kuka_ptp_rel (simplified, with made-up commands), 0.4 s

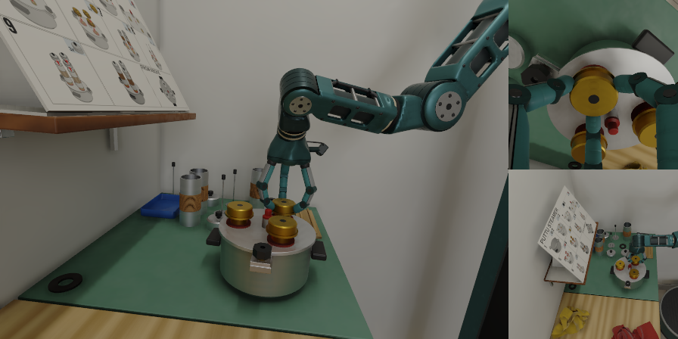R joints -12 27 72 -41 -104 -86, 518 18 144, 0 -1 -100, 2 100 -1, 47, tips 0 -32 152, 29 17 151, -26 15 152. Torso joints 826. Base. Camera 576 568 341, 2 -97 -22, -100 -4 7

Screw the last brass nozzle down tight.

PTP_REL {A1 0.02, A2 -0.08, A3 0.16, A4 0.00, A5 -0.04, A6 -0.06}
GRIP(52.2)
SET_thumb({thumb_x 0.0, thumb_y -14.5, thumb_z 4.4})
SET_index({index_x 14.8, index_y 9.4, index_z 5.2})
SET_middle({middle_x -14.5, middle_y 8.3, middle_z 5.2})
